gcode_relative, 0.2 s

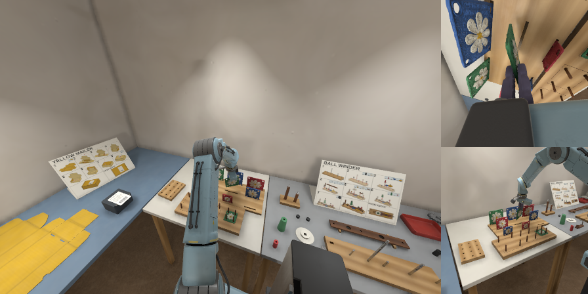R 157 -632 154, -3 -18 -98, -47 87 -14, 6. Base. Camera -29 99 817, 30 -82 -50, -94 -34 0

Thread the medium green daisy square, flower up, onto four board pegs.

G91 G1 X0.2 Y9.8 Z9.8 A-5.5 B4.7 C15.2 S0.0
